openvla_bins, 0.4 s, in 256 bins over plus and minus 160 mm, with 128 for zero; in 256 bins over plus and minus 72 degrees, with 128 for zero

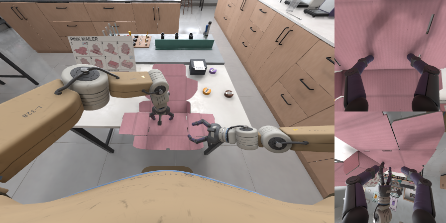R 130 97 578, -67 1 75, -39 85 -36, 50, tips 0 -34 146, 0 33 146. L -30 42 665, 1 44 90, -100 0 2, 80, tips 0 48 146, 0 -48 147. Base. Head 0 56. Camera 594, 0 -56 -83

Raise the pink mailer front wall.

123 177 103 172 137 105 102 128 128 128 128 128 128 128 128 128 128 128 128 162 128 128 128 128 128 128 128 128 128 128 128
